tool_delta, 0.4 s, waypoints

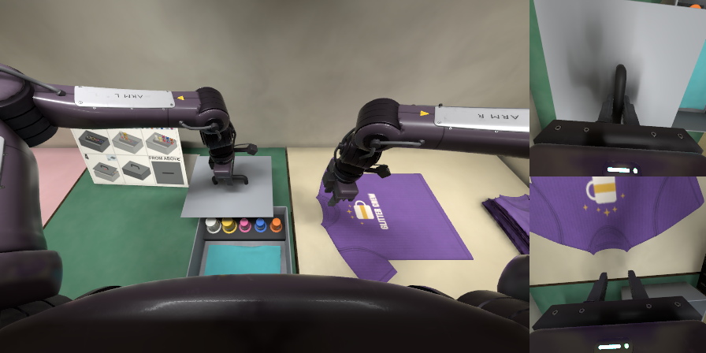R 208 495 268, -1 100 0, 0 0 -100, 37. L -121 513 344, 0 100 1, 1 1 -100, 16. Base. Head 0 55. Camera 662, 0 82 57, 100 0 0

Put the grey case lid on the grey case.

R500500500 L537662500499500500484 B500500500
